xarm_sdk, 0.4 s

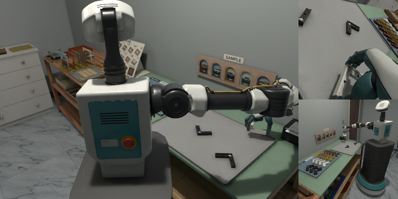R 302 -616 60, 1 3 -100, 39 92 3, 69, tips 16 5 125, 24 89 125, 6 89 125, -10 43 56, -22 41 51. Base. Camera -619 -133 754, 88 4 -47, 1 -100 -6
arm.set_servo_cartesian([302.1, -616.4, 60.3, 178.3, 0.2, 157.3])
arm.set_gripper_position(609)
arm.move_thumb(16.2, 5.0, 124.6)
arm.move_index(24.0, 88.8, 125.5)
arm.move_middle(6.2, 88.8, 125.1)
arm.move_ring(-9.8, 43.1, 55.7)
arm.move_little(-21.7, 41.4, 50.8)
base.move(0.0, 0.0, 0.0)

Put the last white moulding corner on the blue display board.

arm.set_servo_cartesian([301.3, -617.3, 60.8, 178.3, 0.2, 157.3])
arm.set_gripper_position(478)
arm.move_thumb(18.3, 42.1, 118.5)
arm.move_index(22.7, 70.2, 124.4)
arm.move_middle(6.3, 69.3, 121.7)
arm.move_ring(-10.0, 42.5, 55.8)
arm.move_little(-21.0, 40.6, 51.6)
base.move(8.3, 11.2, -0.4)
